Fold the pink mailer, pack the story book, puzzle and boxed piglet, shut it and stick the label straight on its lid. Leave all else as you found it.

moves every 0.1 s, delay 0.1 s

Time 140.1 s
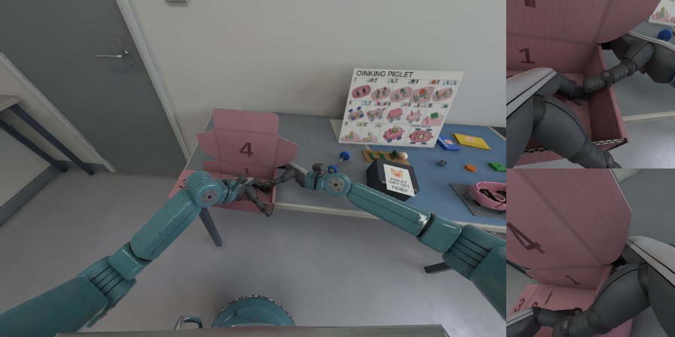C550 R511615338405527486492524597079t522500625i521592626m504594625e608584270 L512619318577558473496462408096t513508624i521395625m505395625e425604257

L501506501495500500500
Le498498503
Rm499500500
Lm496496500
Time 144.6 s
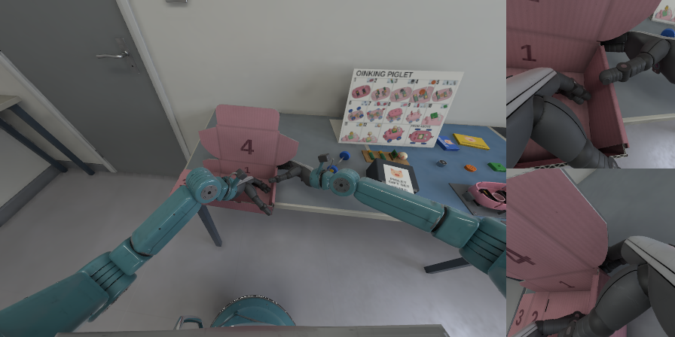C550 R516613340403521492501543590086t515496624i521597625m504597625e612578271 L512619318577557472496460409096t516513623i521399625m506392625e424603258

Li500508502
Lm492497500
Li500503500
Li501502500
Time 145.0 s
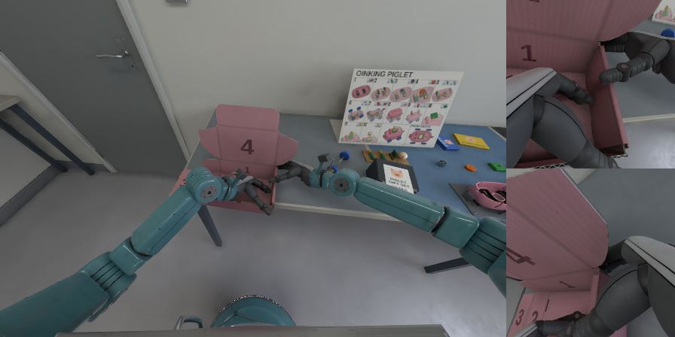C550 R516613340403521492501543590086t515496624i521597625m504597625e612578271 L512619318577557472496460408096t516513623i520405627m505393625e424603258

Li501502501m492497500
hold
L501507498496503505500m491498500
R500501500501500500500 L502507498496505509500i501498499
R500501499502500499500 L503507498496507511500i501497499
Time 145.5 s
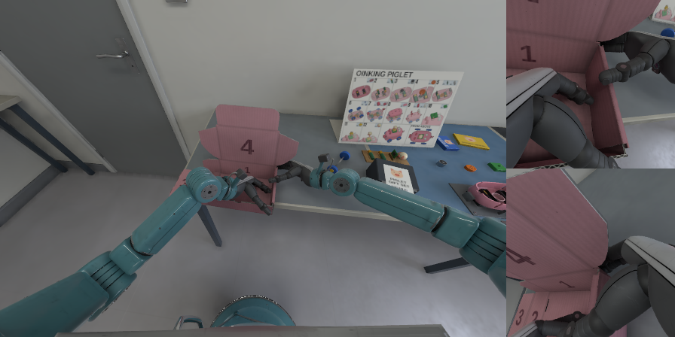C550 R516613340403521492502543590086t515496624i521597625m504597625e612578271 L512619318576558471496460409096t516513623i520405627m505393625e425603259

L503507498496507512500i501496498
R500501499502500500500 L503508498496507512500i501498500
L503508497496507512500
R500501499501500500500 L503508497496507513500
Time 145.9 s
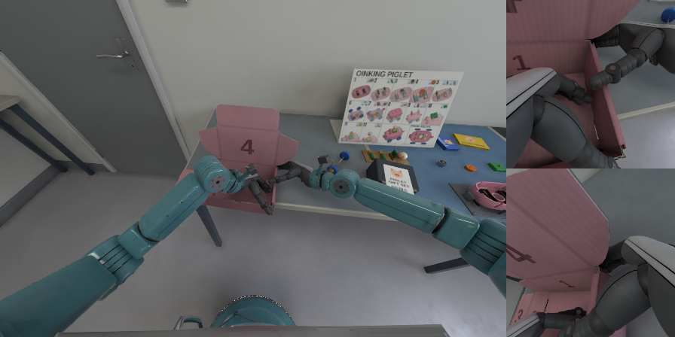C550 R516613339403522492502541591086t515496624i521597625m504597625e612578271 L512619319564568465494459409096t516513623i520403626m504393625e428599267

R500500499501500499500 L503508497496508512500i503499499m491498499
L502509497496506509500i504499499
R500501500501500500500m500499500 Li504498499
Li504502501m493496500
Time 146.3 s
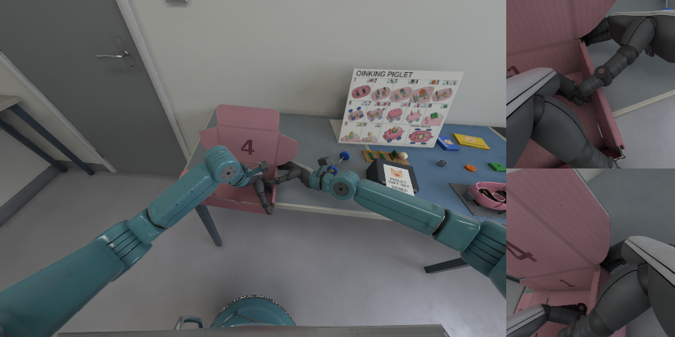C550 R516613339403522493502539592086t515496624i521597625m504598625e612578270 L513619319550577460492458410096t516513623i519401625m503395625e431595273

Li505503502
Li505504502
Li505503501
Li506501500m493495500
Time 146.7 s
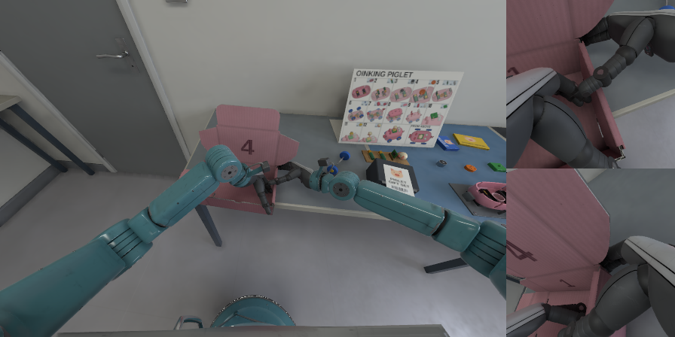C550 R516613339403522493502538592086t515496624i521597625m504597625e612579270 L513619319549577460492458410096t516513623i519401626m504395625e431595274

hold
Li506500500m493494499
Li506502501
Li506503501
Lm492494499
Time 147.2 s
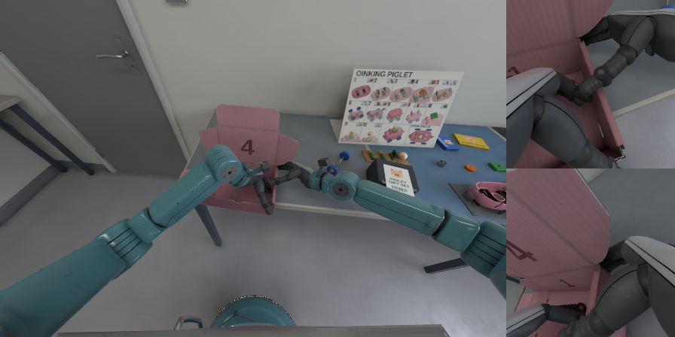C550 R516613339403522493502538592086t515496624i521597625m504597625e612579270 L513619319549577460492458410096t516513623i520401626m504395625e431595274

Li506502500m492493499
hold
Li504501500
Lm493490499
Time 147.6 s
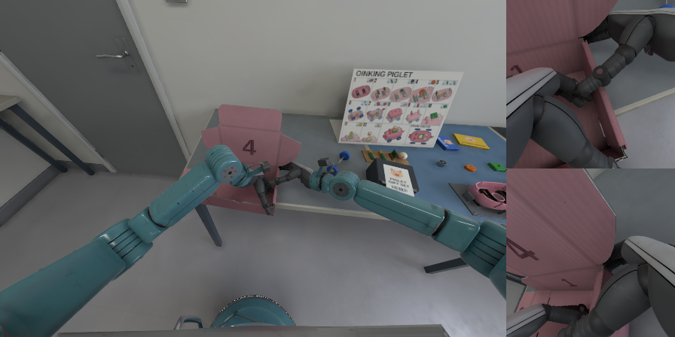C550 R516613339403522493502538592086t515496624i521597625m504597625e612579270 L513619318549577459492457410096t516513623i523401626m503397626e431595274

R500501499502500499500 Li502502501m494489499
R500502497504500499500 Li501503501m494488498
R500506498503500499500 L500508498i500504501m494487498
R500509500 Lm494486498
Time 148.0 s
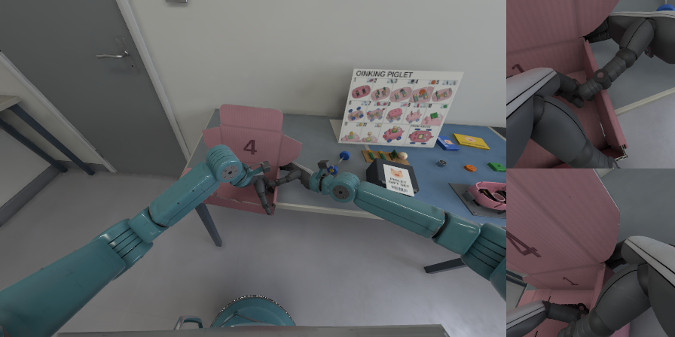C550 R516613338403523494502535594086t515496624i521597625m504598625e612579269 L513619318549577459491457410096t516513623i524401626m503398626e431595274

R500511500 L500507498i499504500m495485497
R500511500 Li499504501
R500512500t496502500 L500506498i499503501m496484497
R500512500t493503500 Li499503501
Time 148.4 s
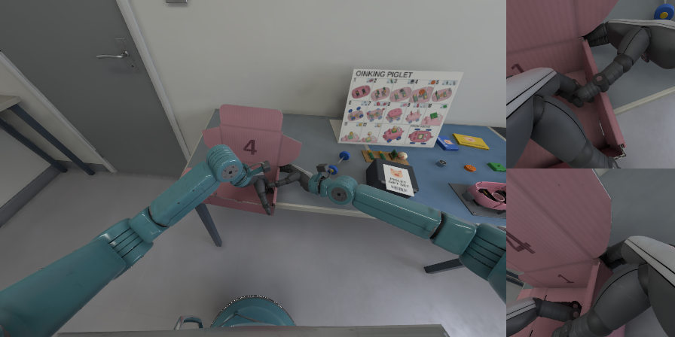C550 R516616338403523494502535594088t522494624i521597625m504597625e612580269 L513619318549577458491457410096t516513623i523404626m502396626e431595274

R499507499503500499500t489505500 Lm497485497
R499502498507499498500t488506501 L499506500i499503500
R499498497508499498500t486507501 Li499502500
R499497497508500498500t485506501 L500506501m498485496
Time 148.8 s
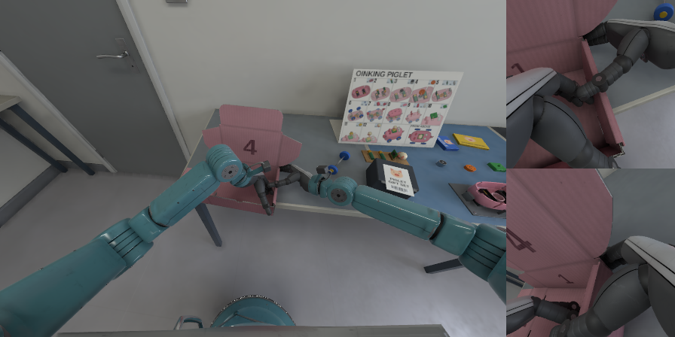C550 R516616338403525494502529596086t522496624i521597625m504597625e612580269 L513618318549576458491456410096t516513623i521406627m502394626e431595274

R499499495506500499500t484505500 L500505504
R498503493t485503499 L501505508m499485496
R498505491502500499500t486501499 L501505511i500499500
R498506490t486499498 L501504510i500493499
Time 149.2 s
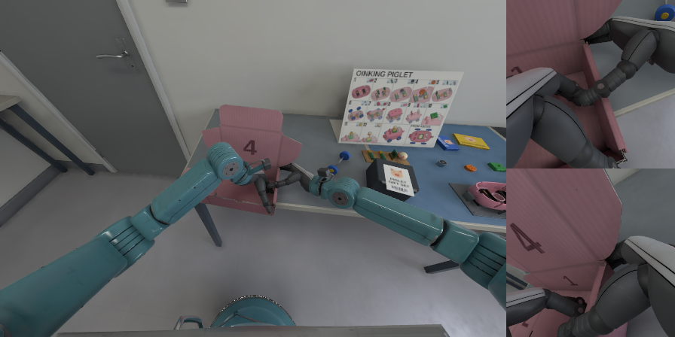C550 R515614337404526496503525597082t517502625i521598625m504599625e612582266 L513618319549576457491456411096t516513623i520407627m503393625e432594275

R498507492t486497498m501497500 L500504507i501490498m499486497
R498509494t486494498m501495501 Lt500497501i501490497
R498510495t486493498i500498501m501494501 Li500493498
R498511495t486492497m500493501 L499505502i500496499
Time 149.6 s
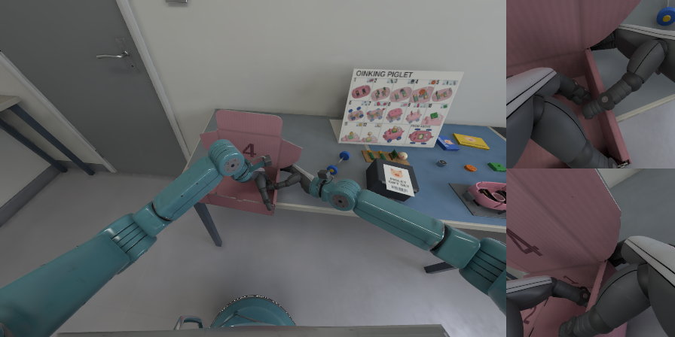C550 R515614335404527496503524597082t517502626i521598625m504600625e612584264 L514618321549576457491455411096t515514622i521397625m504392625e433593276

Rt485493496 Lt500496501m498489498
Rt484493496i500498500m500493500
R498510495t484493496m500493500 Lt499496501
Rt484493496m500493500 Lm498489498
Rt484493496m500493500 Lt499496501m498490498
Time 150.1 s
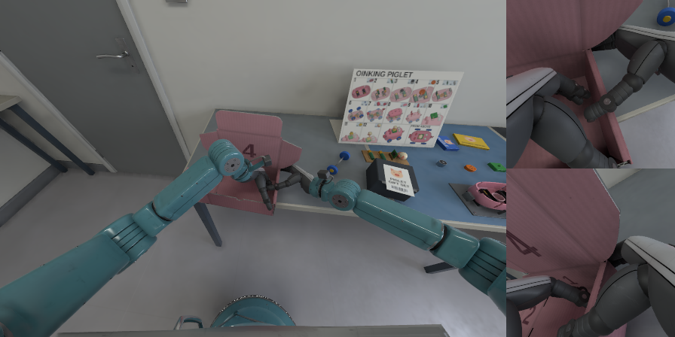C550 R515614336404527496503524597084t516498625i521596626m504598625e612584264 L514618321549576457491456411096t515513622i521394624m504392625e433593276

Rt484493496m500493500
Rt484493496m500493500
Ri500501500m499493500 Lt499495501m498491498
Rt484494496
Rm499492501 Lt500494501
Rt484495497 Lt500495500
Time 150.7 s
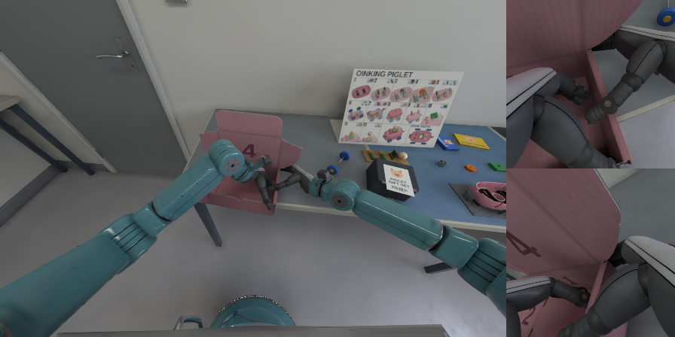C550 R515614336404527497503524597086t515496624i521597626m504598625e612584264 L514618321549576457491456411096t515512623i521394624m504392625e433593276

Rt483495497 Lm498492498
Rm500492500 Lt499497500
Rm500491500 Lm499493498
Rt483498496
Rt483499497 Lm499493499
R499509494500499500500t483500497 L499504502499500500500m498494499
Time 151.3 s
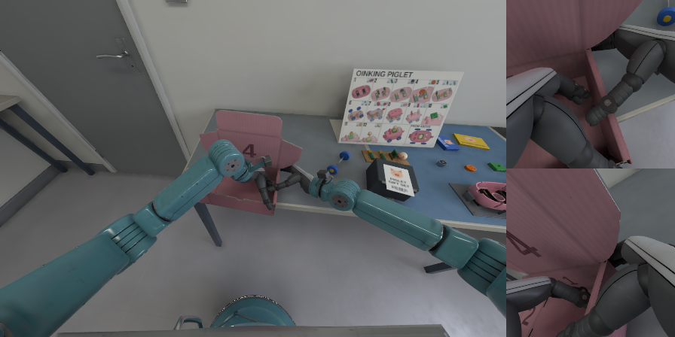C550 R515614336404527497503524597088t515495624i521597626m504598625e612584264 L514618321549576457491456411096t516511622i521394624m504392625e433593276

R500506496495498502500t484499497 L499504501502499497500
R501502498489498505500m499490500e508476518 L498504501505498493500
R503499500486498506500t487499497e508475519 L497503501506497491500t498496501m499495499
R504497502486497505500 L498503501507497492500
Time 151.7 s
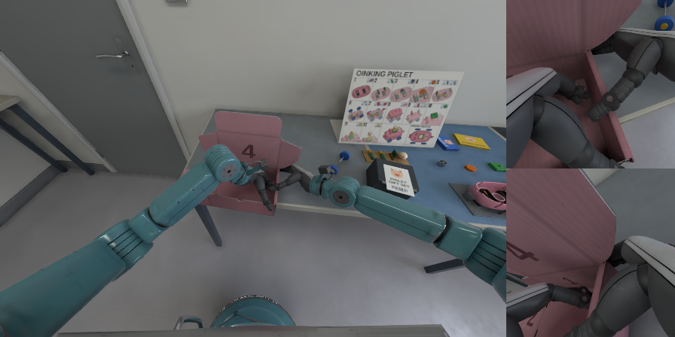C550 R516613336403522493501535594088t507494623i521597626m505598625e613580267 L514618321554575463490461408096t518511622i521394624m503388624e431595273

R501499503490495503500t496501499 L499502503505495495500t496496501m501502501
R499499503496492501500t501502500m498490500 L500502505502493498500t496495501m501506501
R497500504499490501500t506502502 L501502506500492499500t496495501m501506501
R496500504499490501500t511502503 L502502507500491500500
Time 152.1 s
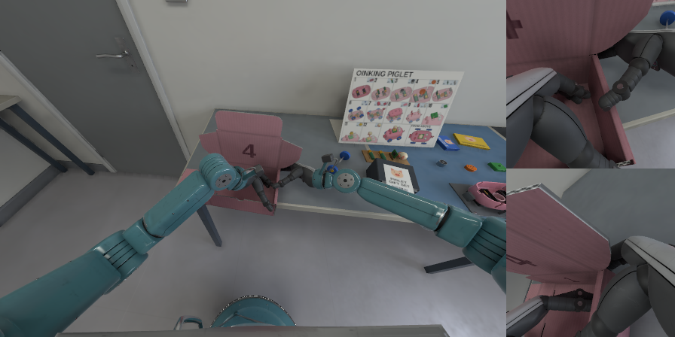C550 R516612338403518484493544589086t503495622i521597626m504596625e613577271 L514618322562573471495467406096t516513622i521394624m503391625e429598268

R496501504499491500500t511501502 L502503507501491501500
R496501504499492500500m500492500 L501503506500491501500
R497500503 L500505503497494500500
R499500501 L499506499494498499500
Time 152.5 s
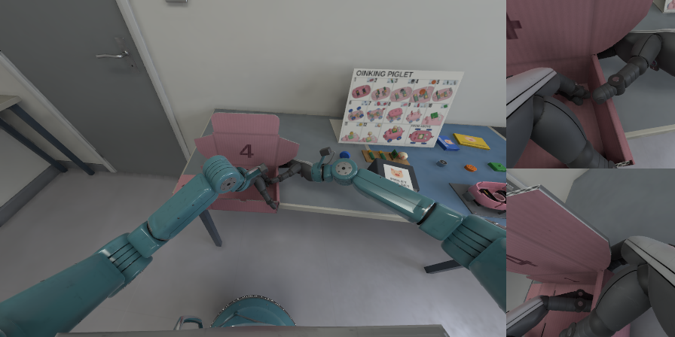C550 R515612340405517472483545588085t515497624i521597626m504596625e607581274 L515618324565573477506465407096t515513622i521394624m504393625e432600267

R500500500m500493501 L498507495493500499500e496497502
R500501500499501500500 L499507494493500499500e493496503
Rm500495501
Rm500497500 L499507497497501500500m498502501
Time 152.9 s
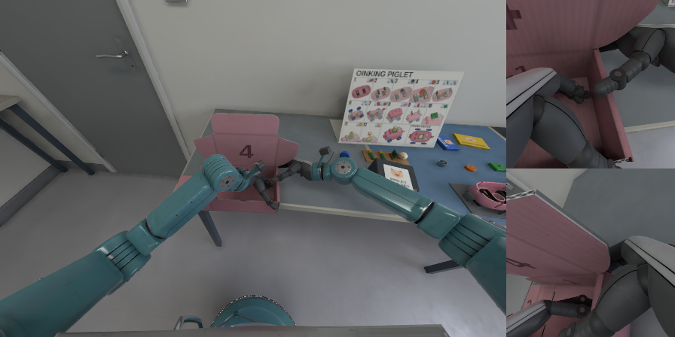C550 R515613340405517473483545588083t515497624i521597626m504593626e607581274 L515619322566569472506458409096t514510622i521394624m507392624e431599268

Rm500498500 Lt499497500m497503501
Lm496503502
Rm500499500
Lm496504502
Rm500500499 Lt500499501m495504502
hold
